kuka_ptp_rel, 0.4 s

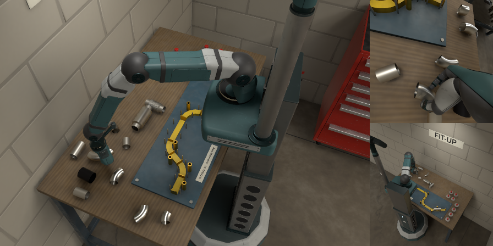R joints -25 74 78 28 -110, 560 192 890, 43 -42 -80, -57 56 -60, 18, tips 15 23 124, 15 68 125, 7 44 67. Torso joints 880. Base. Camera 14 849 2162, 16 -58 -80, -96 -27 0

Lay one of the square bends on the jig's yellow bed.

PTP_REL {A1 1.59, A2 -11.28, A3 11.80, A4 -0.62, A5 7.67}
GRIP(2.8)
SET_middle({middle_x 0.0, middle_y 0.0, middle_z -1.8})
